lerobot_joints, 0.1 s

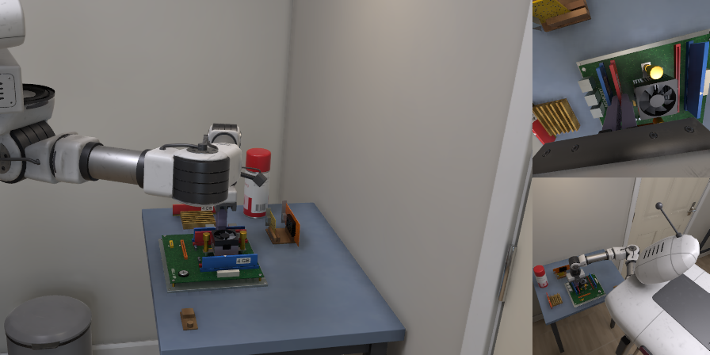R joints 52 93 -97 118 -91 82 79, 668 46 53, 0 0 -100, -24 -97 0, 4. Torso joints 612. Base. Camera 99 -1207 725, 44 82 -36, 89 -46 6
{"j1.pos": 52.2, "j2.pos": 92.8, "j3.pos": -97.3, "j4.pos": 117.8, "j5.pos": -90.9, "j6.pos": 82.5, "j7.pos": 79.4, "grip.pos": 4, "t1.pos": 612.3, "forward.pos": 0.0, "left.pos": 0.0, "turn_left.pos": 0.0}

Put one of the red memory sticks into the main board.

{"j1.pos": 52.3, "j2.pos": 92.8, "j3.pos": -97.2, "j4.pos": 117.8, "j5.pos": -90.9, "j6.pos": 82.4, "j7.pos": 79.4, "grip.pos": 17, "t1.pos": 613.1, "forward.pos": -0.1, "left.pos": 0.0, "turn_left.pos": 0.0}
